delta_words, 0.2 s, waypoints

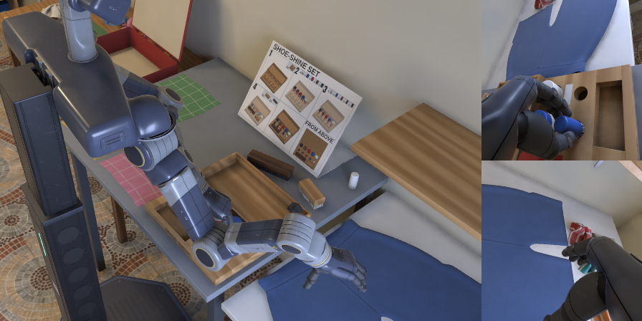R 253 1077 774, 0 100 0, 98 0 19, 96, tips 15 -12 123, 21 106 124, 4 106 125, -13 107 122, -28 104 102. L -24 1221 1042, 0 100 -1, -95 0 31, 19, tips 14 -29 124, 24 -62 125, 7 -64 126, -10 -43 56, -22 -41 51. Base. Camera 1290, 3 67 74, 100 -4 0

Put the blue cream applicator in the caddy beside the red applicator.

R right 0 tipaway 0 L down 10 close 15t502489497i499504499m499506498r500501501l501502502 B501500500
